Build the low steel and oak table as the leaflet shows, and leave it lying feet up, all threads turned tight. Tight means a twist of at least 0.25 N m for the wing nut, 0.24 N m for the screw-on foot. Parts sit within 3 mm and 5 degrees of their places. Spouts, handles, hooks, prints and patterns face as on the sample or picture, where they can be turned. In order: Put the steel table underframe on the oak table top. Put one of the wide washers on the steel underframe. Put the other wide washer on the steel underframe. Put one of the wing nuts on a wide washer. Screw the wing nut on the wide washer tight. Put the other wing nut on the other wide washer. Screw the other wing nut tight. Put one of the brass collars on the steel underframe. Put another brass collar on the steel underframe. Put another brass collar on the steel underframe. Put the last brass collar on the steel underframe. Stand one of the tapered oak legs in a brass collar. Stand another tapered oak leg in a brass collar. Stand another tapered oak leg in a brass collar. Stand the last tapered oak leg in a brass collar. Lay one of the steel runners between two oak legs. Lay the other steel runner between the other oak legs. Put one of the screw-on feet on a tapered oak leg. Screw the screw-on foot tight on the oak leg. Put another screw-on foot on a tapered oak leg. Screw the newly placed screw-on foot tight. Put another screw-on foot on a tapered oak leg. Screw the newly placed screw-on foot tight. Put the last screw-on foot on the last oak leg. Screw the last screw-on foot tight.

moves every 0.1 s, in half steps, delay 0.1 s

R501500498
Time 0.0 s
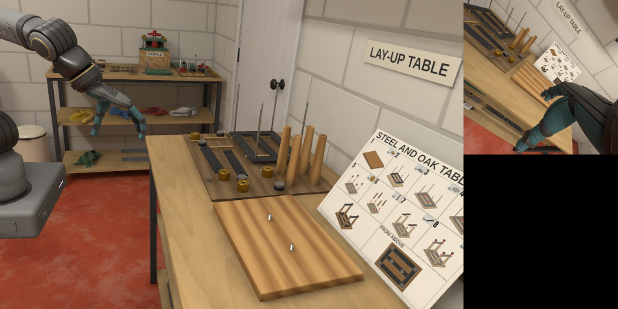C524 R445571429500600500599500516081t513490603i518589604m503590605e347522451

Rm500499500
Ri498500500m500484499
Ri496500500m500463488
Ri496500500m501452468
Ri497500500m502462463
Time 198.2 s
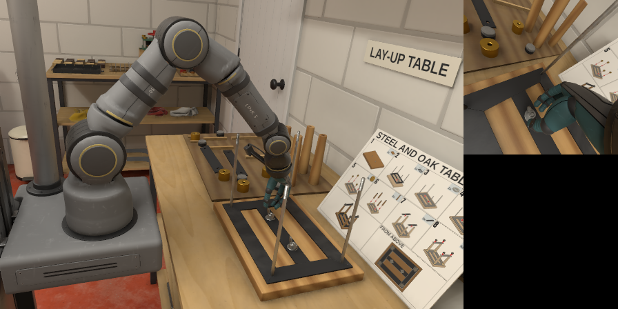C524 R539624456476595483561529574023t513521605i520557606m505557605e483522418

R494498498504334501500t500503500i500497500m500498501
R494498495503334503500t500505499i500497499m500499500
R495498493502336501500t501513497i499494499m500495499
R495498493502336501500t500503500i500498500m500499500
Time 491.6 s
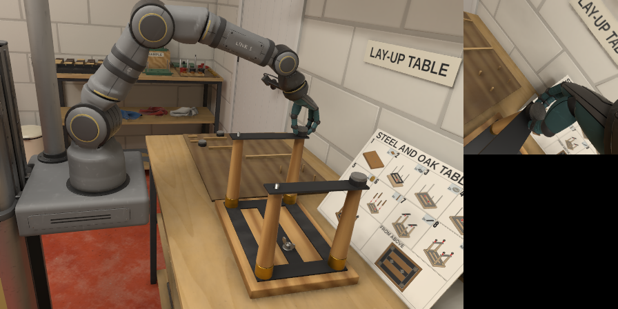C524 R556578479498600499597502523027t511520604i520560605m505559604e459513449

R502498501501648496500t505515496
R502498501498652496500
R502498501495652496500
R503498503495650496500t504517496
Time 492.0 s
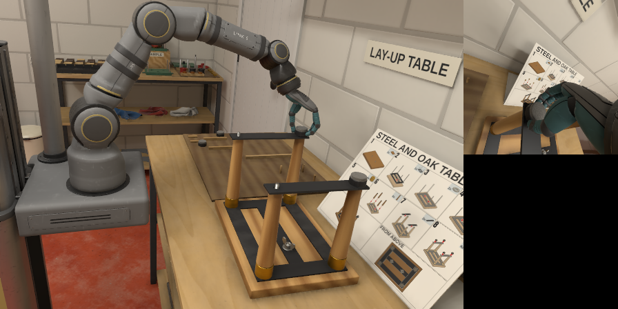C524 R556578479498600501585502447028t513519604i520560605m505558604e461517463

R504498501497644497500t504519495i499490498m500492498
R502498501497622497500t502512498i499494499m500496499
R500500503497580497500t501503500i500499500m500499500
R500500503498538499500t502500500i500502500m500501500
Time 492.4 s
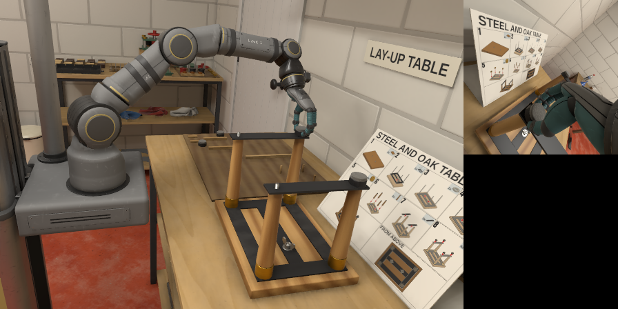C524 R556577479500600500533500406029t510517604i520559605m505558605e473532472

R500500500498502499500t502499500i500503500m500502500
R500500500500470500500t502499500i500503500m500502500
R501498498500430500500t502498500i500503500m500502500
R501500498500394500500t502496500i500503500m500504500
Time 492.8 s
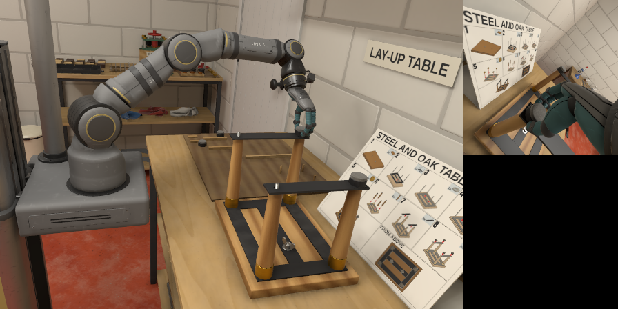C524 R557578479500600500542500409034t512516604i520562605m505561605e470529472

R498498499500370500500
R497500500500360500500
R497500500500356500500t500499500i500501500
R497500500501356498500i500501500m500501500
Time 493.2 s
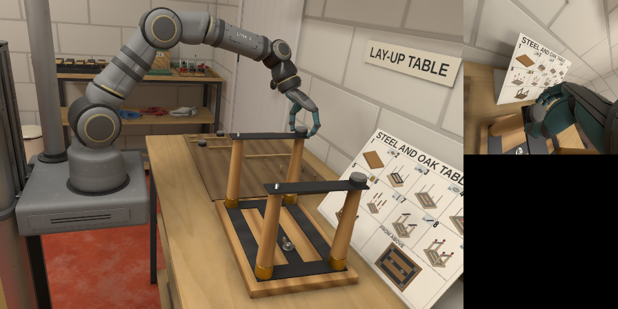C524 R556578479499600500591501459039t513512604i520565605m505564605e459516461

R498498499501358498500m500501500
R501498498501360498500
R504496498503360497500e536516405
R505496497504358498500
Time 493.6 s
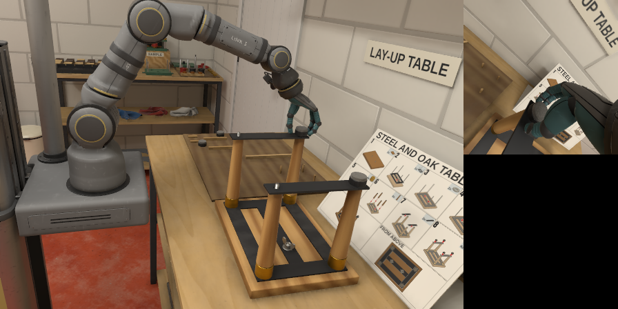C524 R556578479498600498594502533040t513512604i520565605m505565605e459514448

R505492497505356497500
R504492498507354498500t499504500i500496500m500497500
R504494498506352500500t499505500i500495500m500496500
R503496497504366501500t500505500m500496500
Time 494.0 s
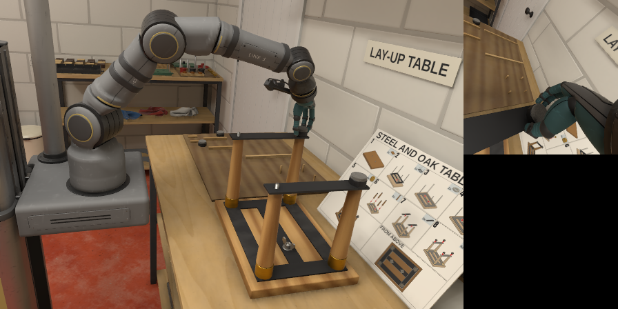C524 R556577480500600498543502590036t513515604i520563605m505563605e472524437

R502500494504406501500t500499500i500495500m500496500
Rt499501500i500498500
Rt500514498i499495499m500495499
Rt502526493i499489497m500491497
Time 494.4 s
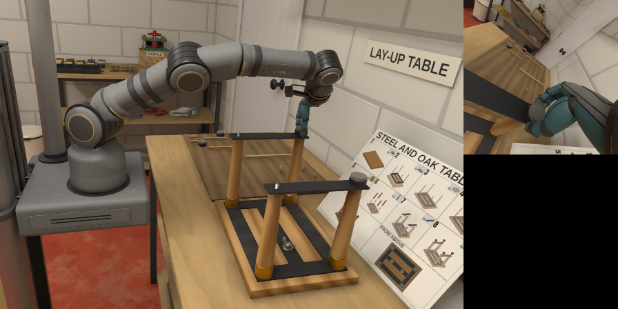C524 R557577479501600500504500600031t513516605i520560605m505559605e482535438

Rt503531489i498485496m500487495
Rt503528490
Rt502528490i498483495m500486495
Rt502526491
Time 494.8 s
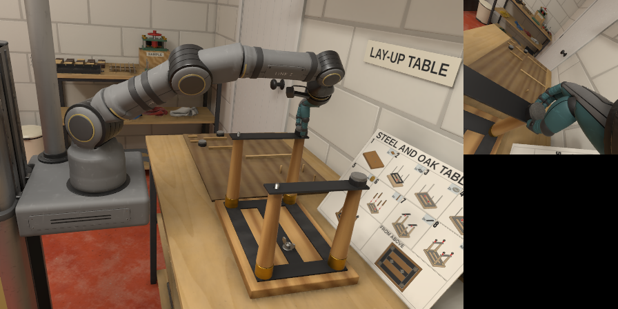C524 R557577479500600500504500600028t513519604i520560605m505559605e482536438

R498500499500516500500t502524492i499485496m500487496
R498498499500556500500t502521494i499488497m499490497
R498500499500598500500t502517496i499490498m499492498
R498500499500630500500t503514496i498492498m499494498
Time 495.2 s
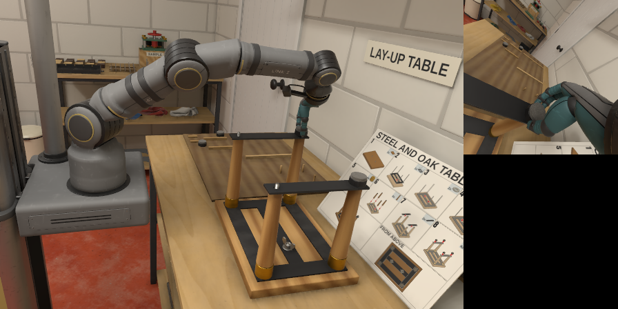C524 R557577479500600500526500597028t511518604i521559605m505558605e477529436

R498502499500644500500t503512498i499493499m500495499
R497502497500646500500t504511498i499494499
R497502497500646500500t504515497i499492498m500494498
R498502499501644498500t505517496i499491498m500492497
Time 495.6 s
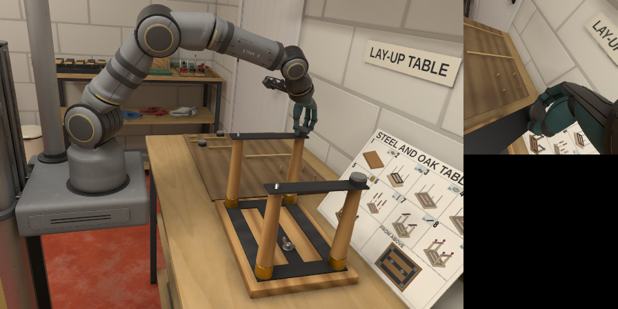C524 R556578479499600499586502551028t511518604i520560605m505559605e462515444

R498500499500644497500i498490498
R500500500500644497500t505518495i498488497m500490497
R500498500498648496500t505519495i498487497
R502498501497650497500t504520495m500489497
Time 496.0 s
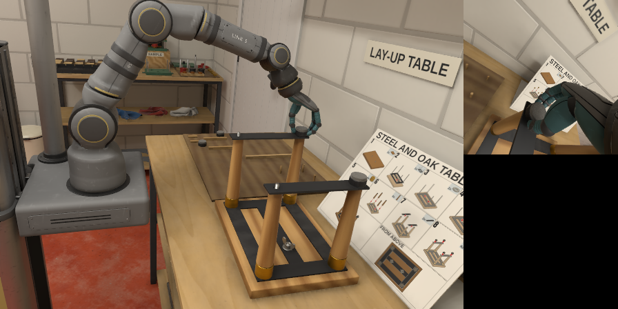C524 R556578479498600501597502477028t513519604i520560605m505559605e458514457

R502498501495652496500
R502498501494648498500t503520494
R502498501496642499500t503517496i499490498m500493498
R500500503496606499500t501508498i500497499m500497499
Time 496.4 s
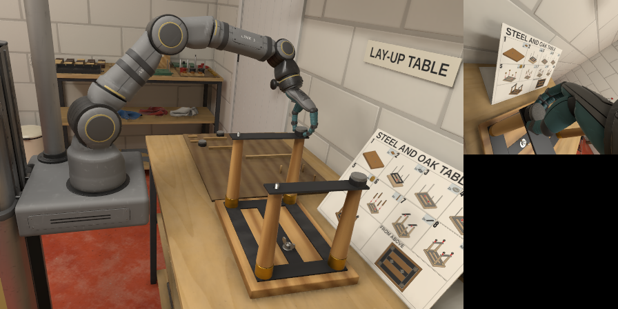C524 R556578479499600501551501414028t512517605i520558605m505558605e468526470

R499500502498560499500t501501500i500501500m500501500
R497500503498516499500t502500500i500502500m500502500
R499500502500488500500t502499500i500503500m500502500
R500500500499450502500t502498500i500503500m500502500
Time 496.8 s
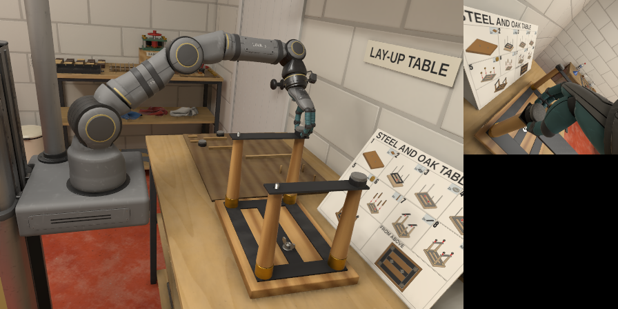C524 R556578479500600500531500405032t512516605i520561605m505560605e473533473

R501500498500410500500t502496500i500505500m500504500
R500498500500378500500t501496500m500506500
R497498500500362500500t500498500m500504500
R497500500500356500500
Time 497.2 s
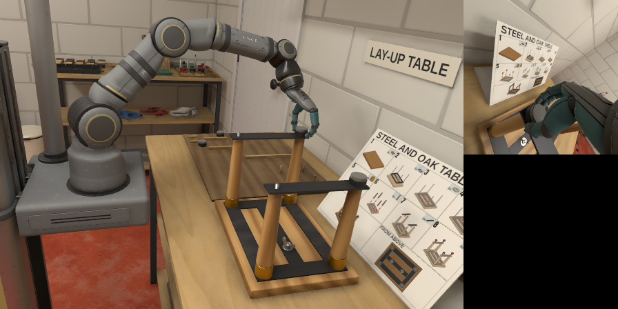C524 R557578479499600500576501435040t513512605i520565605m505566605e463520466

R497500500501356498500
R497500500501358498500
R500498500501360498500
R501498498500360497500
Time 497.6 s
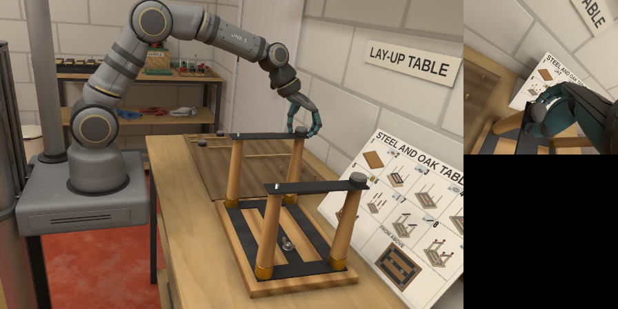C524 R556578479498600499600502506041t513512605i520566605m505566605e458513453

R505496497503358497500e547524404
R505494497505356497500
R505494497507354498500t500502500i500499500m500499500
R504494498507354498500t500506500i500495500m500495500
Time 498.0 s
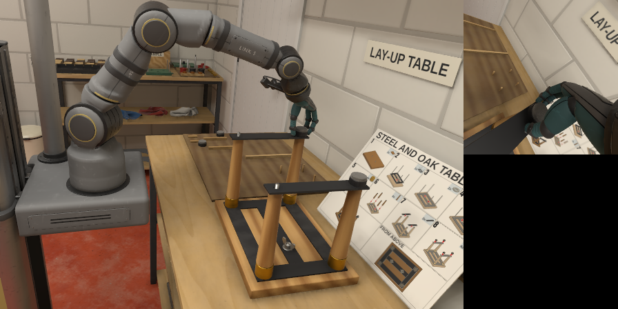C524 R556578479499600498568502573040t513513605i520566605m505566605e466518440

R504494498506354500500
R501498496504386501500t500505500i500495500m500495500
Rt499500500i500495500m500495500
R500502497502502501500t500509498i499496499m500497499
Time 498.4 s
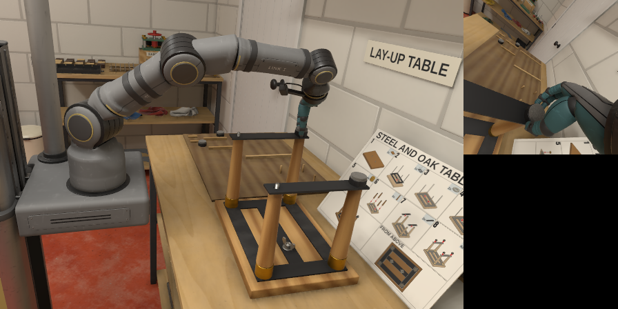C524 R556577479501600500509500600032t514516605i520560605m505560605e480533437

R500502497502566501500t501521495i498491498m500492497
R498502496500614500500t502532489i498487496m499488495
R498502496500638500500t503531489i498487496m499488495
R500502497500646500500t503531489i498485496m499486495
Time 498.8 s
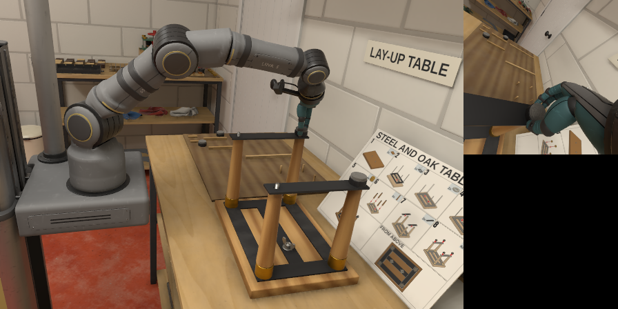C524 R556578479500600499551501586028t512519604i520559605m505559604e470522437

R500502497500646500500t504529490
R500502497501644498500t504527491i498486497m501487496
R498500499501644498500t503524493i498487497m501489497
R500500500503644497500t503519495i499490498m501491498
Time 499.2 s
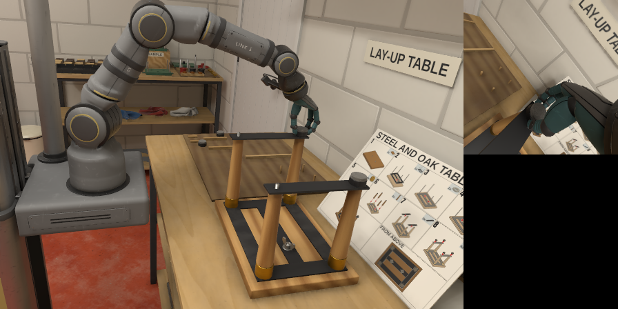C524 R556578479498600499597502525028t513520604i520560605m505560605e459513449

R501500498500648497500t502515496i499491498m500492498
R501500498497650497500t502513497i499492498m500492498
R501500498495652496500t502511497i498493498m500493498
R501500498494650498500i498492498
